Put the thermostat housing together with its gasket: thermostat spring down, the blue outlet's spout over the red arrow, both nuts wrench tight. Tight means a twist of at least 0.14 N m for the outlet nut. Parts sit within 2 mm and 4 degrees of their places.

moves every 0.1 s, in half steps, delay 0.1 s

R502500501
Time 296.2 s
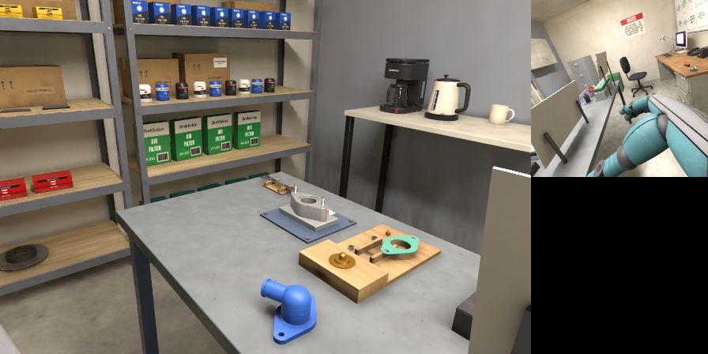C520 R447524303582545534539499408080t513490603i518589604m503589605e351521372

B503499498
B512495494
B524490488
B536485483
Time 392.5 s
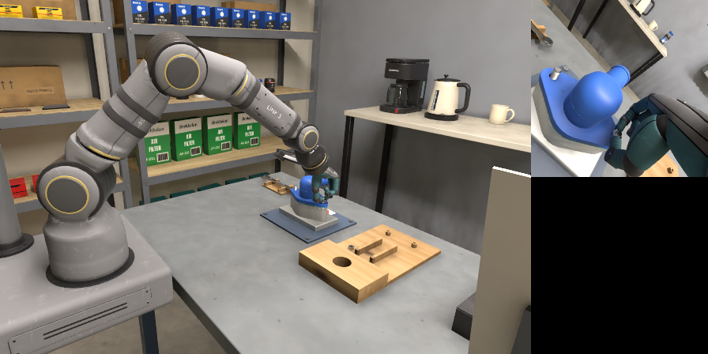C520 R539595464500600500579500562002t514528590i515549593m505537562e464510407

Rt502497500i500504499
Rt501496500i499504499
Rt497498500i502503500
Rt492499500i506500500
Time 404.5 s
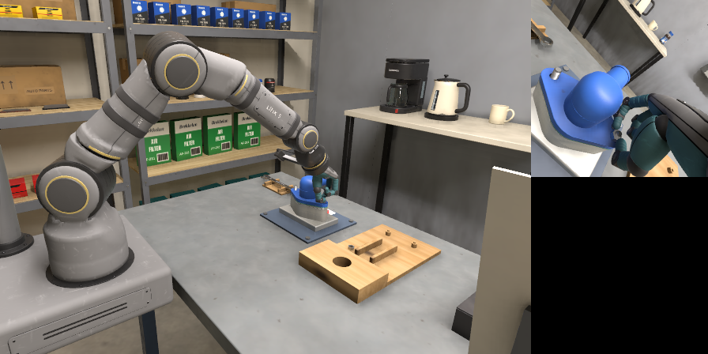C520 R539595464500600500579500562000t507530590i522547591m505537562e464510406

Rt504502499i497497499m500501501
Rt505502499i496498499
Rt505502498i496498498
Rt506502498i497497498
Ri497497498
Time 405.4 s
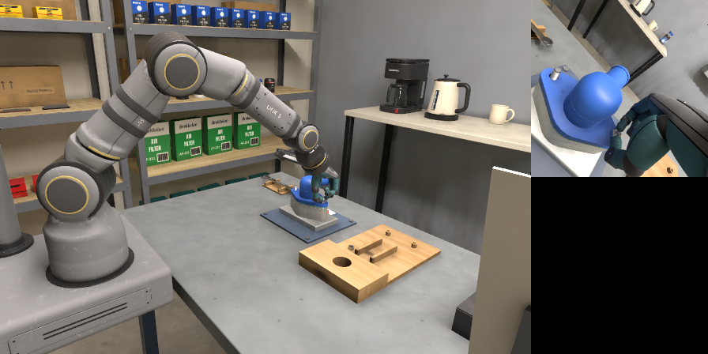C520 R539595464500600500579500562003t515528590i515550592m505538563e464510406

Rt499497500i501504500
Rt495498500i505502500
Rt491500500i508499500
Rt490502500i509496500
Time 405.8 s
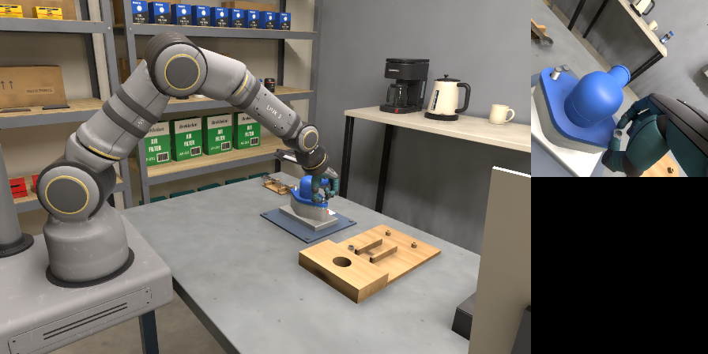C520 R538596464500600500579500562009t512525590i518554592m505538563e464510407

Rt493503500i505496500
Rt499505500i501495499
Rt503506499i497494498
Rt505506499i496493498
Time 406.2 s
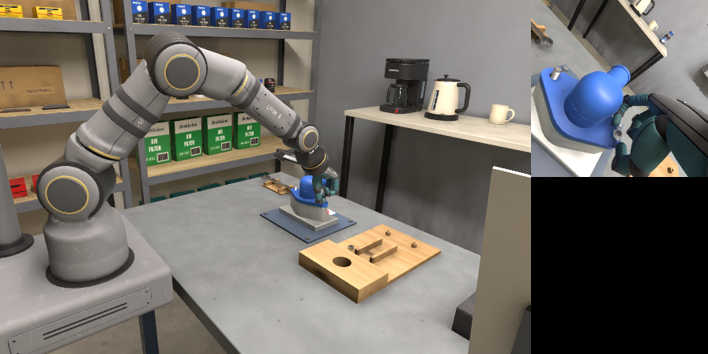C520 R539595464500600500579500562002t505528590i524549592m505538563e464510406

Ri497496499
Rt504502499
Ri497498499
Rt505502499i496498499
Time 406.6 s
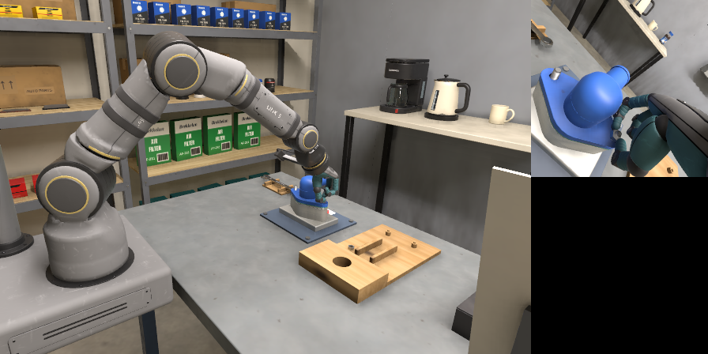C520 R539595464500600500579500562000t507530590i522547592m505538563e464510406

Rt506502498
Rt506502498i496497498
Rt506503498i497497498
hold
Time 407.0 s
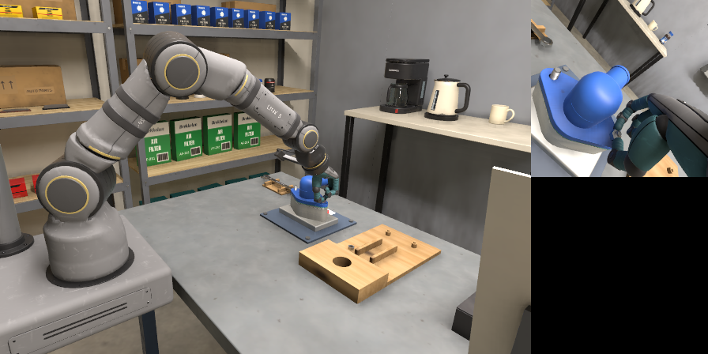C520 R539595464500600500579500562002t511528590i518549592m505538563e464510406

hold
Rt502498500i499502499
Rt502496500i499505499
Rt500496500
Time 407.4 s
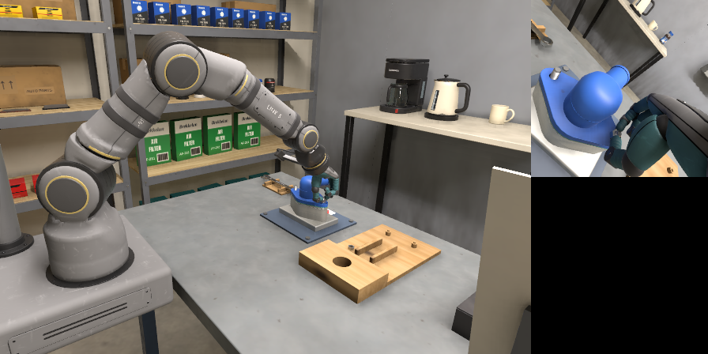C520 R539595464500600500579500562004t515528589i515550592m505538563e464510406

Rt497497500i503503500
Rt492500500i507500500
Rt490502500i510497500
Rt492503500i507496500
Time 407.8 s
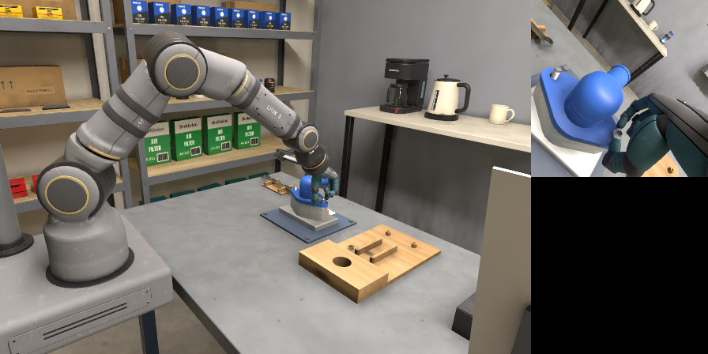C520 R538596464500600500579500562008t510525589i520554591m505538563e464510406

Rt496504500i502495500
Rt501505500i498494500
Rt504506500i496493499
Rt505505500
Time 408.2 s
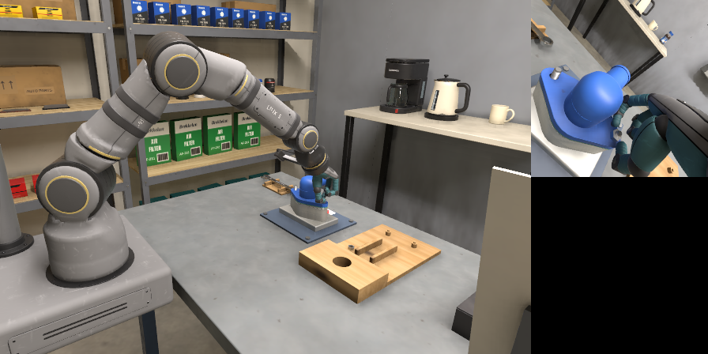C520 R538595464500600500579500562002t505528590i524549592m505538563e464510406

Ri497497499
Rt504502499i497498498
Rt505502498i497498498
Rt506502498i497498498
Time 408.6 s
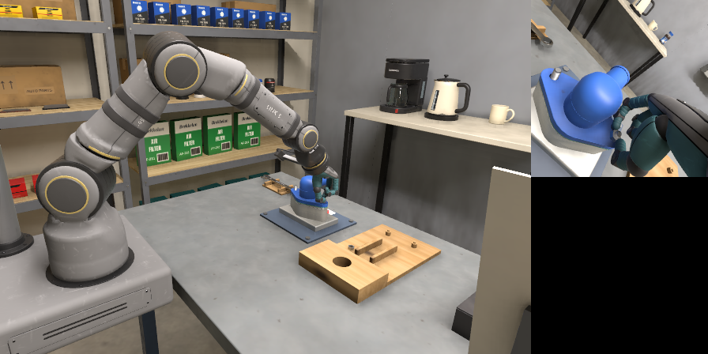C520 R538595464500600500579500562001t507530591i521548592m505538563e464510406

Rt506502498i496497498
Rt506503498i496497498
Rt505503498
hold
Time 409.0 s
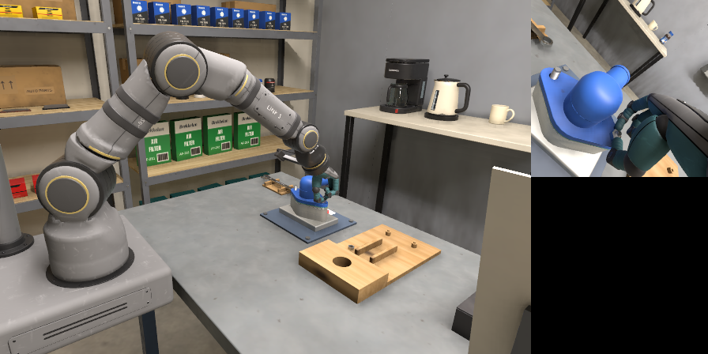C520 R539595464500600500579500562003t513528590i517549592m505538563e464510406

Rt502498500i499501499
Rt502497500i499504499
Rt501496500i499505500
Rt498497500i501504500
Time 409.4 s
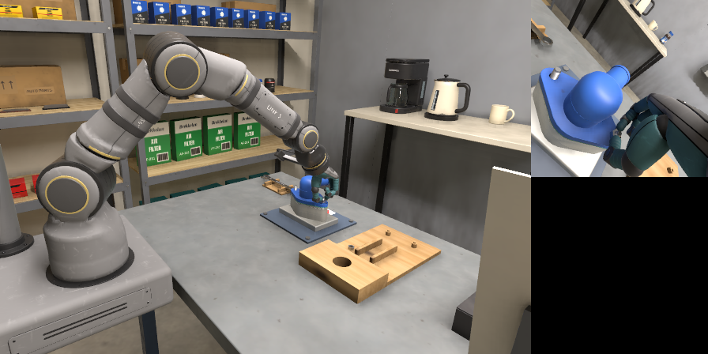C520 R538596464500600500579500562006t515526590i515552591m505538563e464510406

Rt494499500i506501500
Rt490501500i509498500
Rt490502500i508496500
Rt494503500i504495500
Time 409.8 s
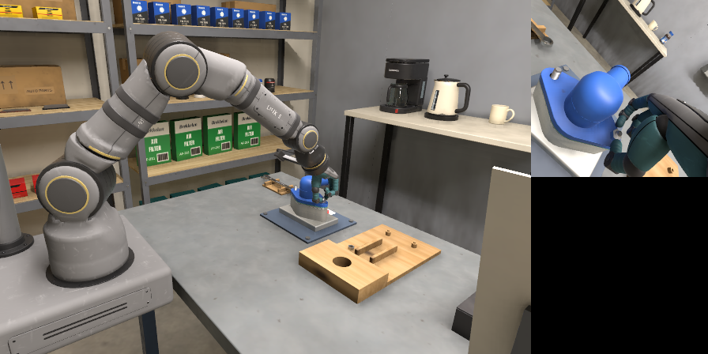C520 R538596464500600500579500562008t510525590i521554592m505538563e464510406

Rt500505500i500494499
Rt504506500i497494499
Rt505506499i496494498
Rt504503499i497497499
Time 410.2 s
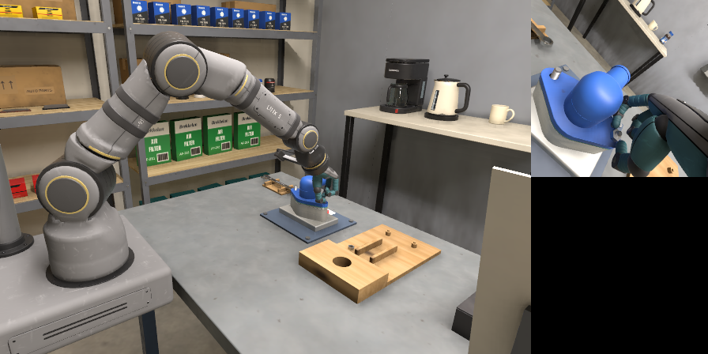C520 R539595464500600500579500562000t506530590i523547591m505538563e464510406

hold
Rt505502499i497497499
Rt505502498i496498498
R500502498t506503498i496498498
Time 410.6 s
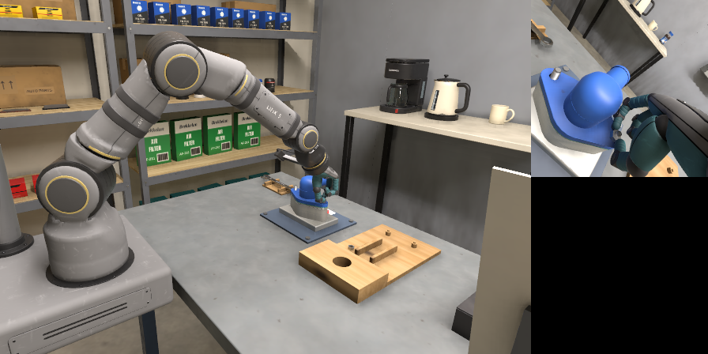C520 R539595464500600500579500562001t508529590i521548592m505538563e464510406

Rt506503498i496497498
Rt505503498i497497498
Rt504503498
Rt503503499
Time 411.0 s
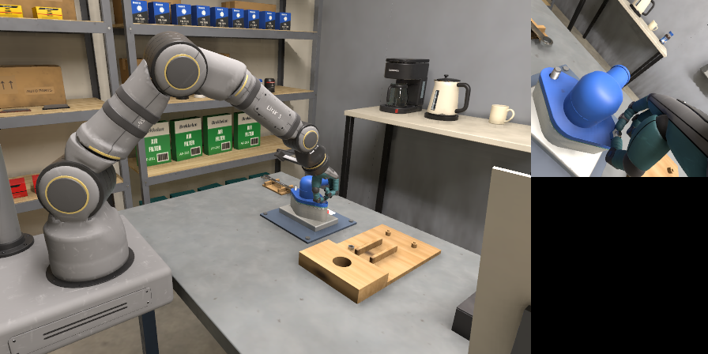C520 R539596464500600500579500562003t513528590i517549592m505538563e464510406

R500500500t501498501i499502500
Rt501496500i499505500
Rt500496500i500505500
Rt496497500i504503500
